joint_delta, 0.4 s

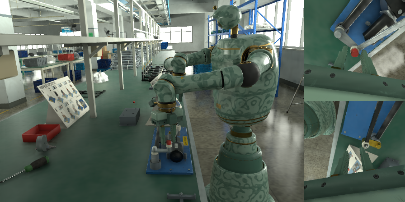R joints 88 0 -81 92 130 -136 33, 412 42 183, 3 -13 -99, 95 31 -1, 27. L joints 90 53 -89 68 119 -102 -28, 561 427 127, -1 1 -100, -96 -26 1, 33. Torso joints 318. Base. Camera 759 1256 500, -16 -96 -25, -98 18 -4

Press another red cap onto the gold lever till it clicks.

R508603492627516520515511 L529528501547525460537500
